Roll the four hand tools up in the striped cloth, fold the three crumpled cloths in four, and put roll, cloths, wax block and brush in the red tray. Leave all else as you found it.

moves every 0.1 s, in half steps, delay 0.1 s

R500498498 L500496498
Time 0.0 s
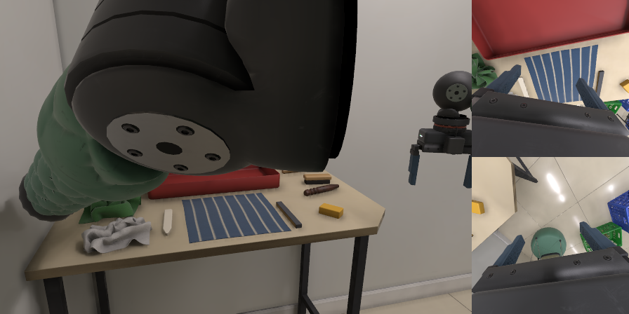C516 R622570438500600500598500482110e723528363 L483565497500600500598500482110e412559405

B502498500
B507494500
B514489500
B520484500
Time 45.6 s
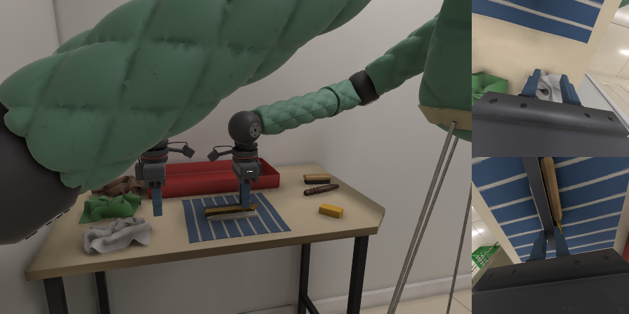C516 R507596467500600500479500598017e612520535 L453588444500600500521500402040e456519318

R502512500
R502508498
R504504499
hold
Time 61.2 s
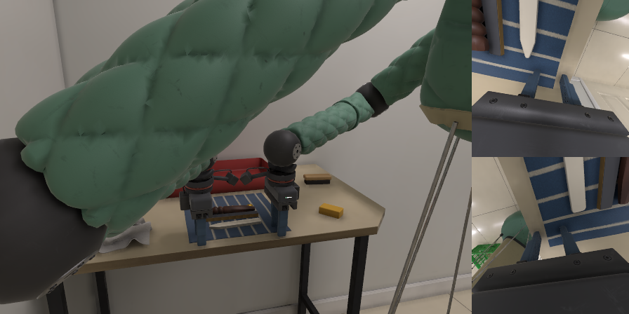C516 R528603445499600503479497598039e617529531 L480603435499600503521503402040e463525310

hold
hold
R502500500500502500494 L502500498502500500495
hold
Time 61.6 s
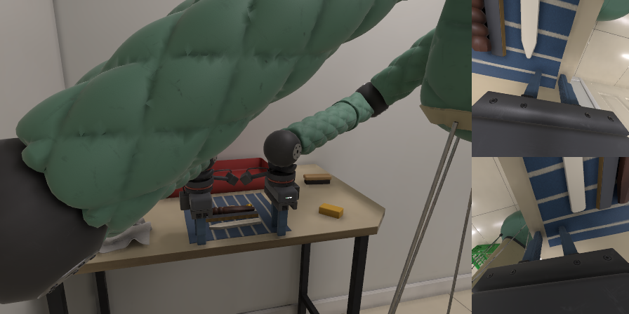C516 R528603445499600503479497598029e617529531 L480603435499600503521503402029e463525310

hold
L502500498
hold
hold
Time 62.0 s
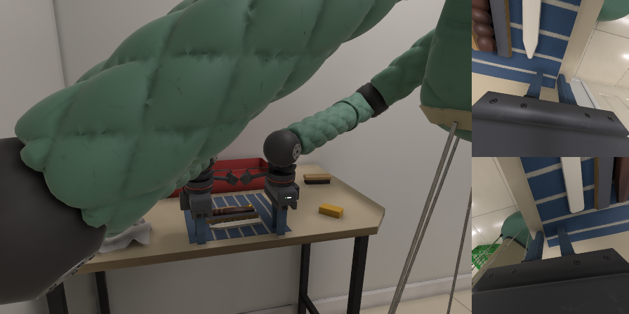C516 R528603445500600503480497598028e617529531 L480603435499600504521504402029e463525310

hold
hold
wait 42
R502500500500500502495 L502500498500500500495
hold
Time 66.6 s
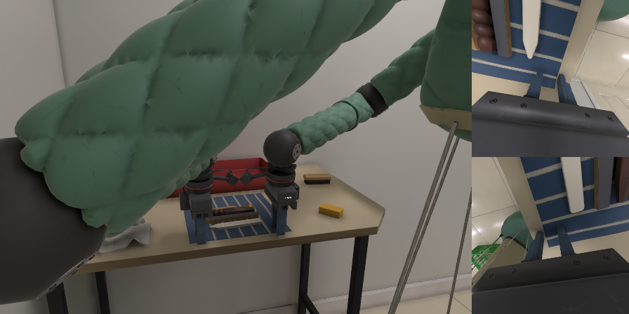C516 R528603445499600503479497598028e617529531 L480603435499600504521504402029e463525310

R504500501500500500500
hold
hold
hold
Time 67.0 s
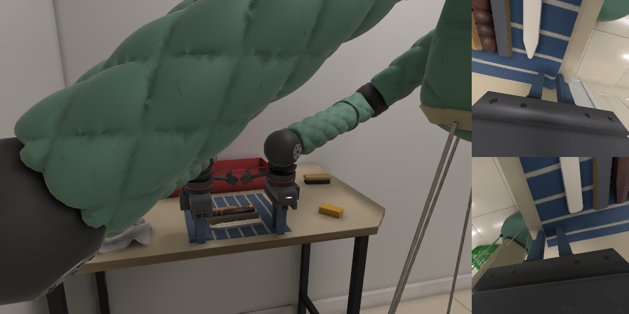C516 R528603445499600503479496598023e617529531 L480603435500600504521504402024e463525310

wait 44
R502500498500500500495 L502500498500500502495
hold
L502500498498500500495
L502500498498500500497
L502500498500500500500
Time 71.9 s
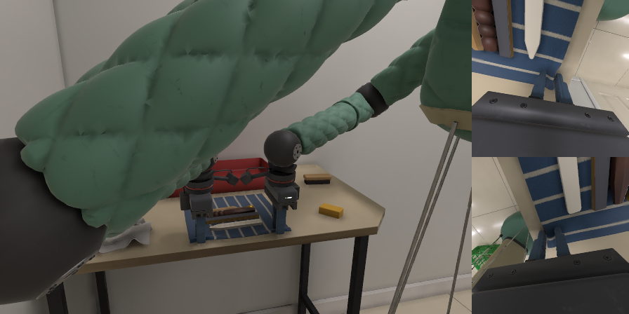C516 R528603445499600504479496598019e617529531 L480603435499600503521503402016e463525311

L502500498
hold
R504500501500500500495 L502500498500500500497
hold
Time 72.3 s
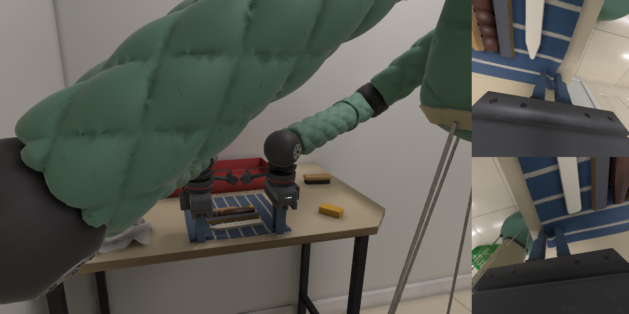C516 R528603445499600504479496598019e617529531 L480603435499600504521504402013e463525310

hold
R504500499498500500497
hold
hold
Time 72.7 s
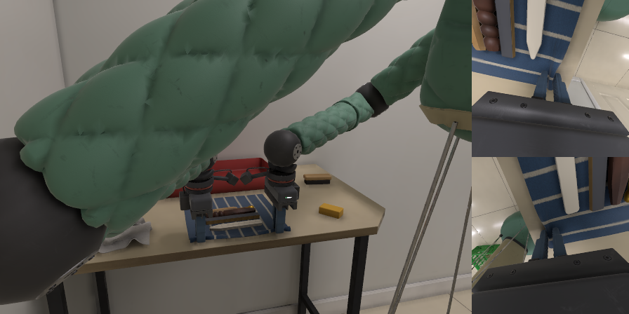C516 R528603445499600503479497598011e617529531 L480603435499600504521504402013e463525310

R502500498500500500495 L502500498498500500493
R502500498500500500494 L502500498498500500493
L502500498500500500493
hold
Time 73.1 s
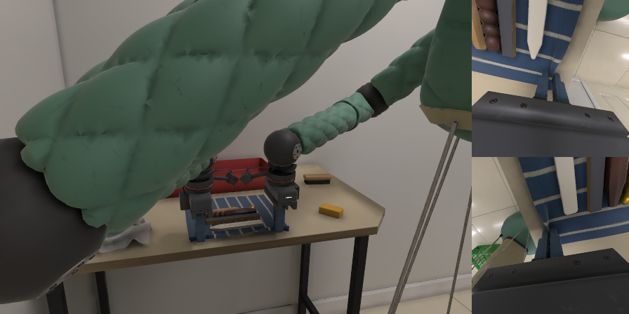C516 R528603445499600503479497598004e617529531 L480603435500600504521504402007e463525310

hold
hold
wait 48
R504496501496500499500 L502496498494500499500
R504490501490500498500 L500490498490500498500
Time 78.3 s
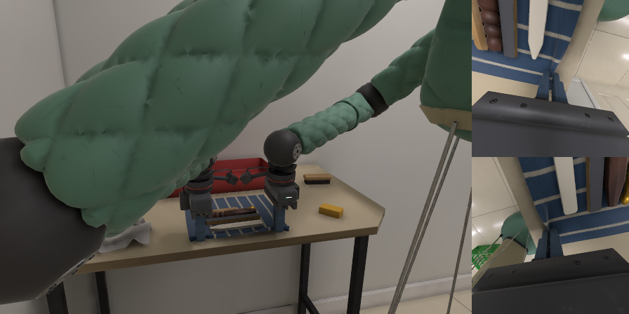C516 R528603445499600502479498598004e618529531 L480603435500600503521503402007e463525311

R504482503486500498500 L500480502486500499500
R504476503484500497500 L501474504484500499500
R503474507484500497500 L501474506482500497500
R501472508484500497500 L501472508482500497500
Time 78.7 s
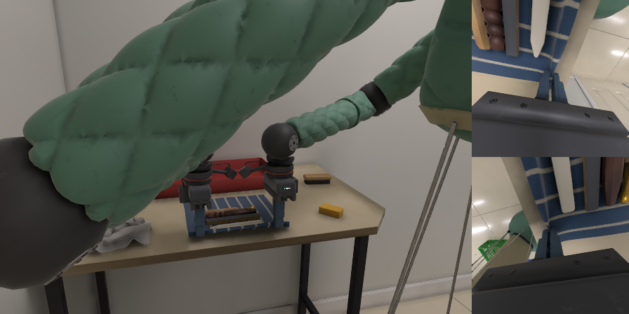C516 R528598446502600491479509597004e621528533 L479598436502600491521491403003e461526317

R501472508484500497500 L501472508484500497495
R500474510484500497500 L500472510484500497500
R499476514484500497500 L499474514484500497500
R499478516484500497500 L499476516484500497500
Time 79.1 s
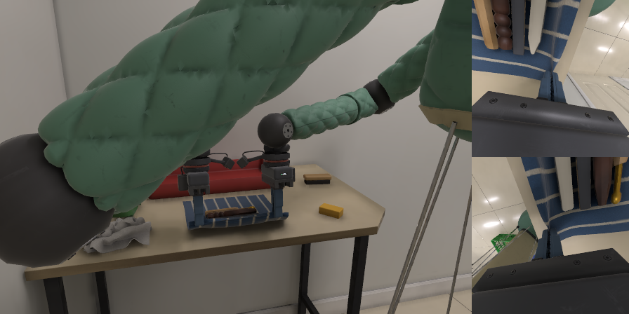C516 R528593449504598479480521596004e626526536 L479593438504598479521479405002e460528326

R499480518484500497500 L499478518486500498500
R498482520484500497500 L498482520486500498500e488498555
R498482522484500497500 L498482522484500497500e479484561
R498484522484500497500 L498484524484500497500e476476565
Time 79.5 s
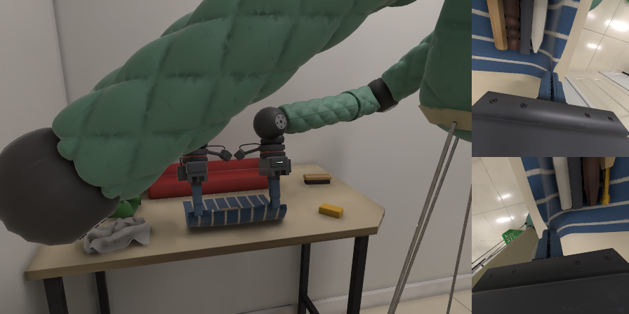C516 R527589453506594468480533592003e630525538 L478589443507595468520468408002e457526336

R498488524487500496500 L498486524484500497500e476474565
R498490524487500496500 L496488522484500497500e478476563
R499492518488500498500 L497492518488500498500e485482552
R499494514492500499500 L499492514492500499500e491486541
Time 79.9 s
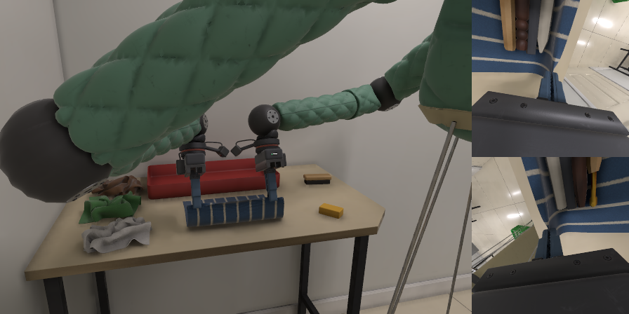C516 R526588458509590458481543588003e632525539 L477588448509590458519457412002e452521347

R501496506496500499500 Le495494526
L502496500
hold
hold
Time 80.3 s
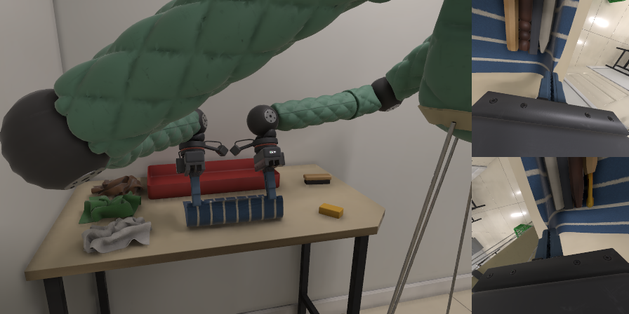C516 R526587459509589456482545588003e633525539 L477587449509590457519456412002e451520349

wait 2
R504498499 L502498500
L502498500
R504498501 L504498501
hold
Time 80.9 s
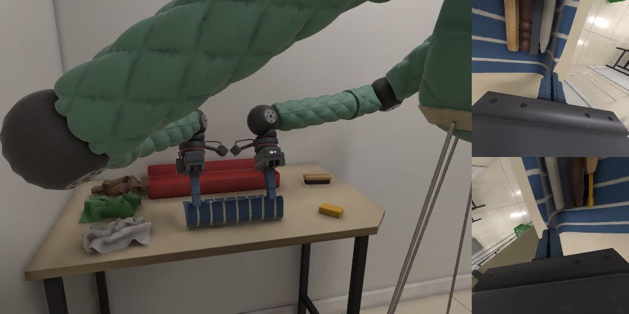C516 R526587459509589456482545588003e633525539 L477587449509590457519456412002e451520349

hold
hold
R502494502496500499500 L501494504494500499500e498496524
R501490506490500498500 L501490508490500498500e493488537
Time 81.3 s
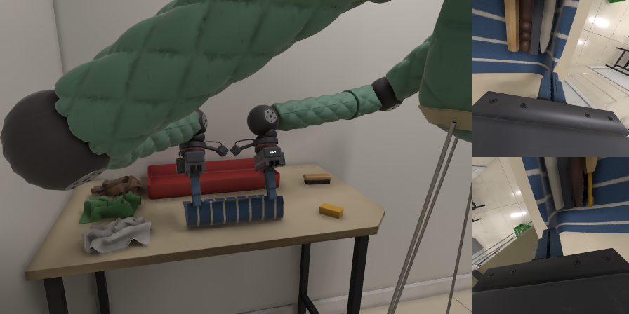C516 R526587459510589455482546587003e633525539 L477587449509589455519454413002e451519351

R501490514486500498500 L499490514486500498500e491480551
R501492518482500497500 L499490518482500497500e491478561
R498496520480500496500 L498492522480500496500e494482568
R498500522482500497500 L498498522482500497500e498488567
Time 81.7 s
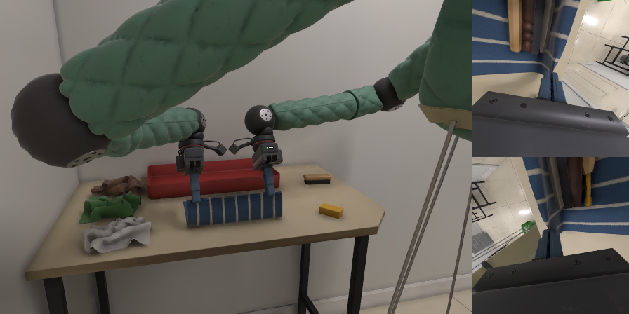C516 R525586463512582444483557581003e635526539 L476586453512582445517443419002e449515361

R498502522482500497500 L496502522482500497500e500486569
R498504524482500497500 L496504522482500497500e501480573
R498510522482500497500 L498506524482500497500e502478578
R498512522482500497500 L498510522482500497500e505480576
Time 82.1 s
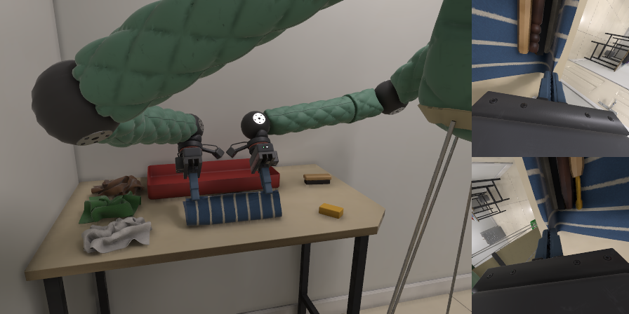C516 R524588468514574434485568572003e637528538 L475588458514574434516432428002e448510375

R501516518484500497500 L498514520484500497500e507482574
R499516516486500498500 L499514518486500498500e510484571
R499516514486500498500 L499514514486500498500e515490566
R500516512488500498500 L500516510488500498500e516496556
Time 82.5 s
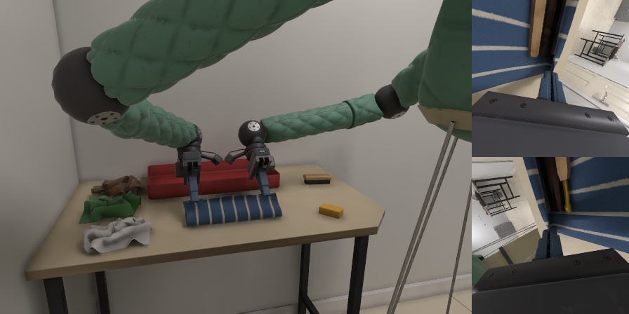C516 R523592472516565426487576564003e637531535 L474592462516565426514424437002e449506387

R501514508492500499500 L501512508492500499500e516498548
R501508504496500499500 L501508504496502499500e512498537
R502502500498500500500 L502502502e509500528
hold
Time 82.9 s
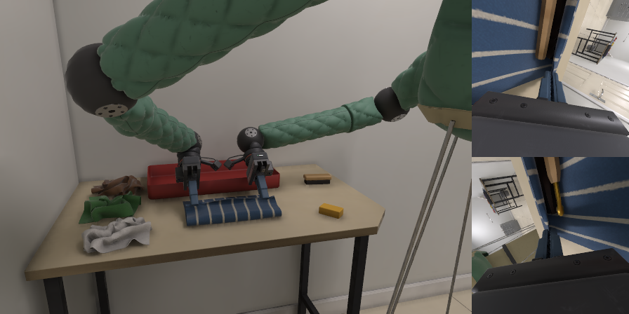C516 R523594474516561423487579560003e636533534 L474595463516562423513421440002e450504392

hold
hold
hold
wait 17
R504498501500500500519 L502498500500500500519e506500521
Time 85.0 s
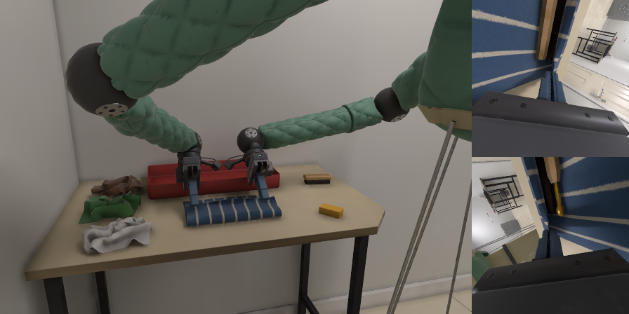C516 R523594474516561423487579560003e636533534 L474594464516562423513421439002e450504392

R504500503500500500520 L504498501500500500520e506492525
L504498501e505490527
R502498500 L502498500e505490527
L502498500e506492525
